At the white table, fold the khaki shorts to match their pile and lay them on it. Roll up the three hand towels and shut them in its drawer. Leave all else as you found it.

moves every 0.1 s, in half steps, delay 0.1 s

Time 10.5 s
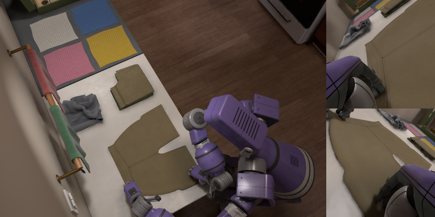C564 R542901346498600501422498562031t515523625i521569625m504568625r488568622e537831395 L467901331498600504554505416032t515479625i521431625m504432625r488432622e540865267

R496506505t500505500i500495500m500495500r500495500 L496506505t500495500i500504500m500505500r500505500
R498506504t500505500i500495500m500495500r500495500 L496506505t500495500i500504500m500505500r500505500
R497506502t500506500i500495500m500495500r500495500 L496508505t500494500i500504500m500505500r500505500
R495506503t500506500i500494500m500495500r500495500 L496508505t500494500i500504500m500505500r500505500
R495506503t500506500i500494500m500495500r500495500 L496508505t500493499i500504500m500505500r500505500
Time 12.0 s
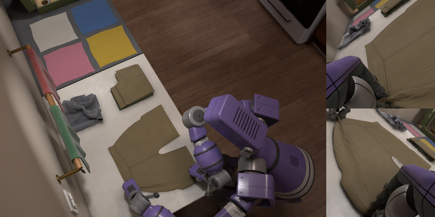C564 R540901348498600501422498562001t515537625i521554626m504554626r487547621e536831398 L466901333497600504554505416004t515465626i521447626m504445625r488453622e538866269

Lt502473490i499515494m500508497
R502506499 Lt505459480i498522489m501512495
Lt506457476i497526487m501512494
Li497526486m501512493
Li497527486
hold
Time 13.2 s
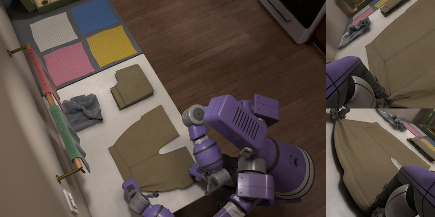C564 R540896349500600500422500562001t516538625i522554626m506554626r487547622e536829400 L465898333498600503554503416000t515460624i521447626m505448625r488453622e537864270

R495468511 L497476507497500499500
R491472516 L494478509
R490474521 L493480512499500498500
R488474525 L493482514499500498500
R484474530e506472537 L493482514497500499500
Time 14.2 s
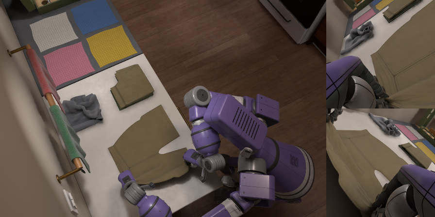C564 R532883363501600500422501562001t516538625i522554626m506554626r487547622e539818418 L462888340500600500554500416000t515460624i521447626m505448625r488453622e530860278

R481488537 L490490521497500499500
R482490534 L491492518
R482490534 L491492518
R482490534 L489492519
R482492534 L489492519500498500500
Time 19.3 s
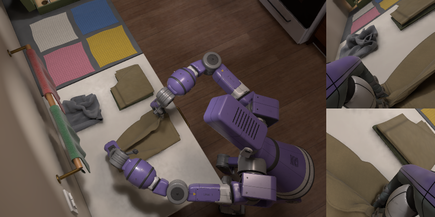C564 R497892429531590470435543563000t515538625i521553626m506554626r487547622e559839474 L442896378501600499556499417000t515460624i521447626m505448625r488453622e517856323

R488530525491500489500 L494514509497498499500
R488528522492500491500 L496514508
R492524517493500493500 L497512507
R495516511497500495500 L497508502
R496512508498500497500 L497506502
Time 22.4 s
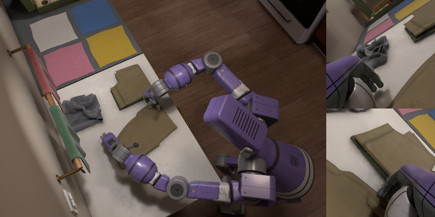C564 R487894446521596481431528566061t515509624i521584625m504585625r488585622e561839476 L436896391489598514562518424061t515491625i521416626m504415626r487415622e518860326

R495490511503498505500 L498494508502496503500
R495490511505498504500 L498492508503496505500
R497490509505498504500 L499492506
R497492507 L498494504504498502500
R497492507502498503500 L498494504
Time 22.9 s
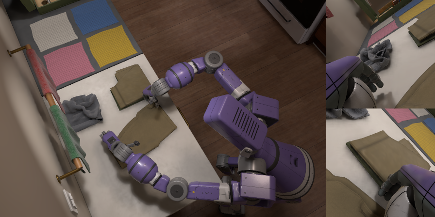C564 R486891449517597485429523566061t515509624i521584625m504585625r488585622e562838477 L436894393485598516564522426061t515491625i521416626m504415626r487415622e518861325

R496494505 L499498503501498502500
R498496504 L499498503501498502500
hold
hold
hold
R498486497502496503500 L502482496499496498500e499484491
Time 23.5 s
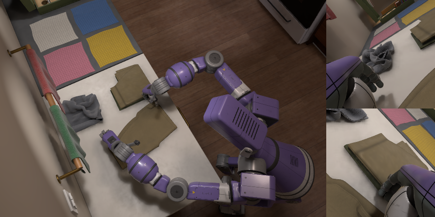C564 R485891449516598485428522566061t515509624i521584625m504585625r488585622e562838477 L436894394484597517564523427060t515491625i521416626m504415626r487415622e518861325

R497472495505492504500 L506464494499492498500
R496458491506488506500 L507448488499488498500
R493452486506486508500 L509446484498486497500
R489454483504484509500 L512450478497484495500
R489464483502484506500 L513466472497482495500
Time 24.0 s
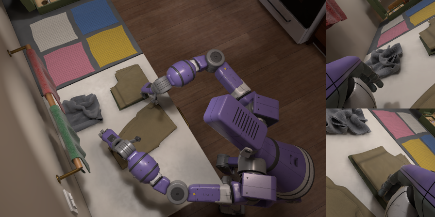C564 R483880447512599491420514558061t515509624i521584625m504585625r488585622e563835476 L438882390485598514573520434060t515491625i521416626m504415626r487415622e517854320

R487466480501482504500 L512476463498480494500
R487466477499482506500 L510480457499480496500
R486470476499484506500 L508482451498482494500
R486470476499484506500 L508482447498482494500e505482461
R483472475499482506500 L506484441500482493500
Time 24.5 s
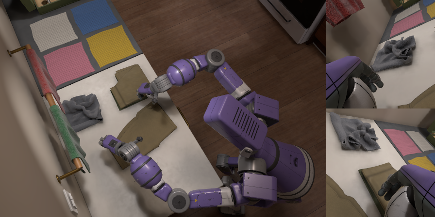C564 R480872441508599493411510544061t515509624i521584625m504585625r488585622e561832474 L440876378488599510584516449060t515491625i521416626m504415626r487415622e518851309

R484474472499482506500 L506486433500480493500
R483478471497484507500 L503488426501480490500
R482478469497484507500 L501488420501480490500
R480482467499484506500e487490485 L501490415501480490500
R479484466497484507500e487490485 L501492408501480490500
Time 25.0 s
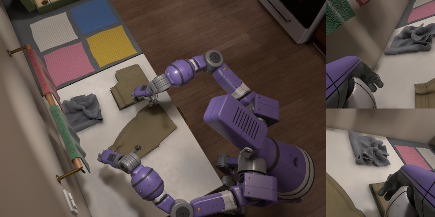C564 R474865433504600492405506530061t515509624i521584625m504585625r488585622e558830471 L441873357494599509593509466060t515491625i521416626m504415626r487415622e521849297

R479488466497484507500 L500494403501480490500
R478490464497486507500 L499494402502480492500
R480494467496488505500 L499496409502482492500e518492459
R484498472498490504500 L500500421502486492500e515492468
R488498479498492504500 L500500442501490494500e510496479
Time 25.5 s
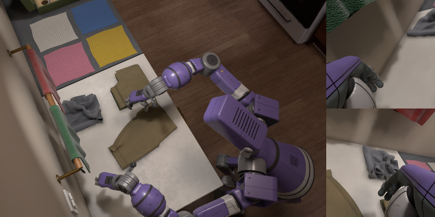C564 R469863424500600490402502517061t515509624i521584625m504585625r488585622e554830467 L441872333500600510598501482060t515491625i521416626m504415626r487415622e525848286

R493498486499494503500 L499500462501494497500e507498486
R496502493 L498500479499496498500
R498500497
L500500500
hold
hold
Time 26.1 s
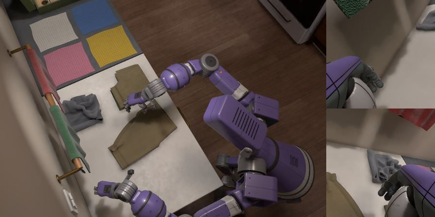C564 R468863422499599490401501515061t515509624i521584625m504585625r488585622e553830466 L441872327502599510599500485060t515491625i521416626m504415626r487415622e526848284

B500499501
B499497502
B499494503
B499492505
B499490506
B498487508
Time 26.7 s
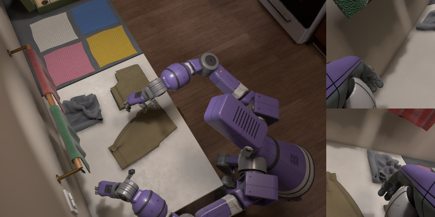C564 R468863423499599490401501514061t515509624i521584625m504585625r488585622e553830468 L443872328502599510599500486060t515491625i521416626m504415626r487415622e528848285

B498485509
B497483510
B497481511
B497479513
B497477514
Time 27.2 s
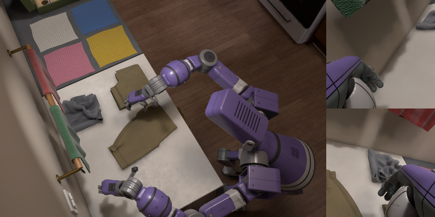C564 R469863425500599490400501510061t515509624i521584625m504585625r488585622e552830475 L447872330501599510599500490060t515491625i521416626m504415626r487415622e534848291

B497476515
B496473516
B496471517
B496470518
B496469519
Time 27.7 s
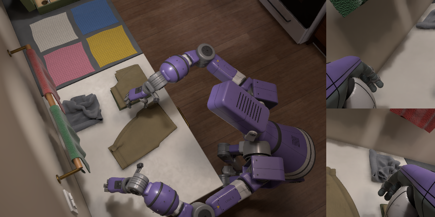C564 R469863430500599490400501504061t515509624i521584625m504585625r488585622e549830484 L453871333501599510600500496060t515491625i521416626m504415626r487415622e543848300

B496467520
B496466521
B495464522
B495463522
B495462523
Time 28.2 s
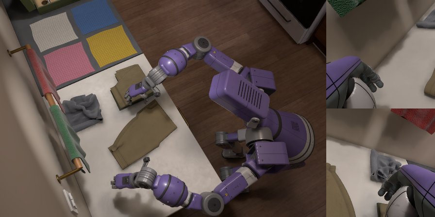C564 R469863435501599490400501496061t515509624i521584625m504585625r488585622e544830496 L461872337500599510600500504060t515491625i521416626m504415626r487415622e553848311

B495461523
B495461524
B495461524
B495460524
B495459524
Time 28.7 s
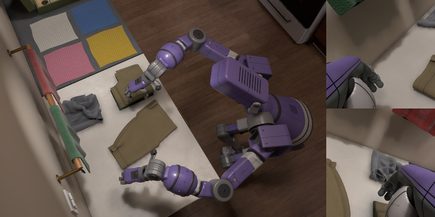C564 R469863441502599490401501487061t515509624i521584625m504585625r488585622e538830509 L469872343499599510599500513060t515491625i521416626m504415626r487415622e564848326

B495459525
B494459525
B494460524
B495459524
B495459524
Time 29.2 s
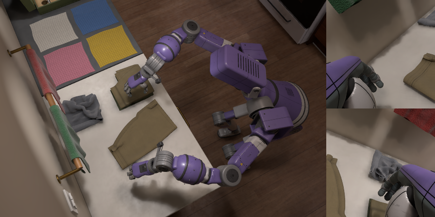C564 R468863448503599490402501478061t515509624i521584625m504585625r488585622e531830522 L477872350498599510598500522060t515491625i521416626m504415626r487415622e573848342

B495460524
B495461524
B495462524
B495462523
B495463522
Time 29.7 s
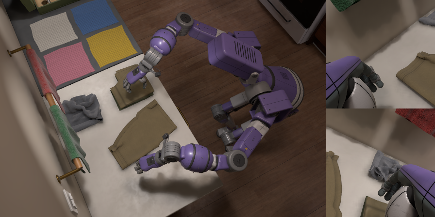C564 R467863454504599491405501469061t515509624i521584625m504585625r488585622e523830533 L485872358497599510595500530060t515491625i521416626m504415626r487415622e581848358

B495465521
B496466521
B496466520
B496468519
B496470518
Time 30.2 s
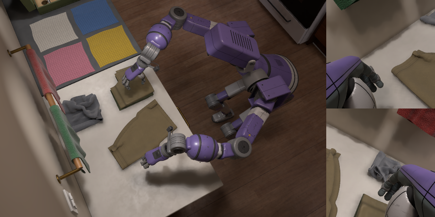C564 R464863460505599491408501462061t515509624i521584625m504585625r488585622e515830542 L491872366496599509592500538060t515491625i521416626m504415626r487415622e586848372

B496471518
B496473517
B496475515
B497477514
B497479513
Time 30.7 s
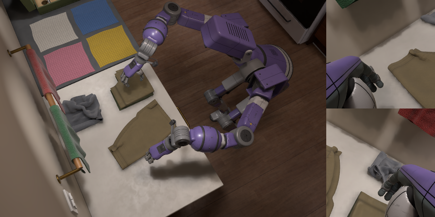C564 R463863464505599491410501456061t515509624i521584625m504585625r488585622e508830549 L494872371496599509590500543060t515491625i521416626m504415626r487415622e590848383

B497481512
B498483510
B498486508
B498488507
B499490506
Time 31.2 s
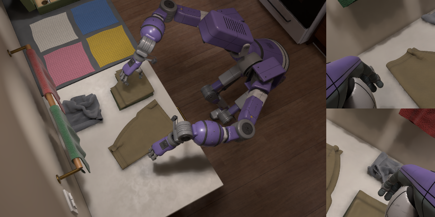C564 R462863466505599491412501453061t515509624i521584625m504585625r488585622e504830553 L497872375495599509588500547060t515491625i521416626m504415626r487415622e591848391

B499492505
B499494503
B499496502
hold
hold
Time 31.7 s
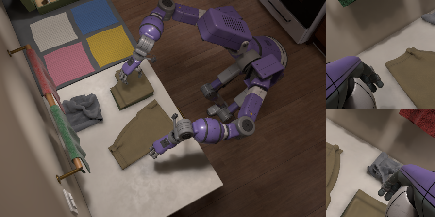C564 R462863467505599491412501452061t515509624i521584625m504585625r488585622e503830555 L498872376495599509588500548060t515491625i521416626m504415626r487415622e592848393

hold
hold
R504500495496500498500
R510504483491500494500
R520506469484502487500e497506492
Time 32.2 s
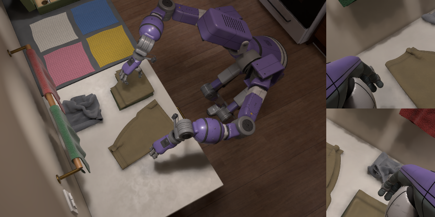C564 R462863466507599489412501452061t515509624i521584625m504585625r488585622e503831554 L498872376495599509588500548060t515491625i521416626m504415626r487415622e592848393

R530508456477502480500e498506494
R540504444469504472500e498506494
R551502432463506462500e497512492
R560494424456508452500e496514486
R565486418449512442500e494518484
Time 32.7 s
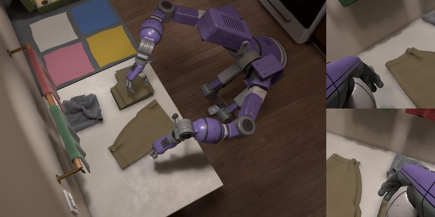C564 R474864451530588463412510454061t515509624i521584625m504585625r488585622e502833551 L498871376495599509588500548060t515491625i521416626m504415626r487415622e592848393

R566472415447516432500e496522486
R562460417445520421500e494524484
R553448421444524413500e496526486
R540438427442530399500e494532480
R516432438445532390500e496530483
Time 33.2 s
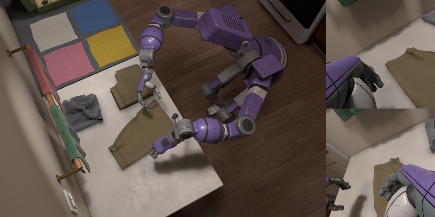C564 R491851427560524424424547455061t515509624i521584625m504584625r488585622e500839547 L498872376495599509588500548060t515491625i521416626m504415626r487415622e592848393

R491434451449534380500e497532481
R463448462449538370500e497534478
R434462474451542362500
R416472486456538359500
R408476492457532353500
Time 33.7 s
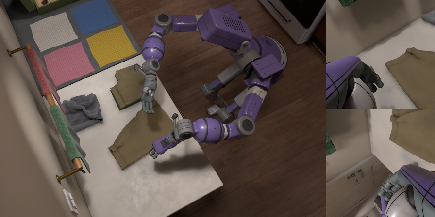C564 R477833416490436424497577436061t515509624i521584625m504584625r488585622e500847541 L498872376495599509588500548060t515491625i521416626m504415626r487415622e592848393

R413486496457528358500
R420502499457526358500
R432522500456524359500e506492469
R448538498456524359500e507490467
R469548497457524365500e508494473
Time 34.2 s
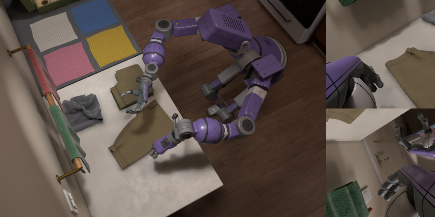C564 R454837417411486457542507410061t515509624i521584625m504584625r488585622e501847532 L498872376495599509588500548060t515491625i521416626m504415626r487415622e592848393

R488546493457522372500e508492473
R501538490458524376500e510490472
R506534491461528381500e509488467
R507538500466536385500e510490472
R509550511475542391500e509496474
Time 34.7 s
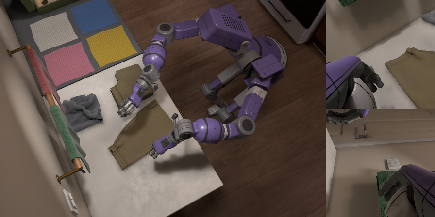C564 R454852416435569468487449415061t515509624i521584625m504584625r488585622e504845524 L498872376495599509588500548060t515491625i521416626m504415626r487415622e592848393

R514556517483542399500e508500480
R517562525493542411500
R515558533505536432500
R513552537510530447500
R511546534511524459500
